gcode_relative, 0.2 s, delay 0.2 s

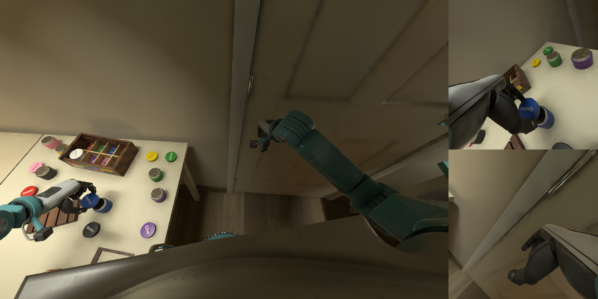R 446 -199 142, 1 0 -100, 99 -10 1, 33, tips 16 14 124, 15 79 125, 6 44 74. L 341 408 92, 1 0 -100, -97 24 -1, 28, tips 15 -17 124, 15 -75 126, 6 -45 63. Base. Head -9 57. Camera 130 -11 620, 53 -8 -84, -16 -99 0

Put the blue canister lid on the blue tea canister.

T1 G91 G1 X0.0 Y0.0 Z0.0 A0.0 B0.0 C0.0 S32.6
T2 G91 G1 X0.6 Y0.3 Z-14.8 A-0.2 B-0.4 C0.0 S12.3
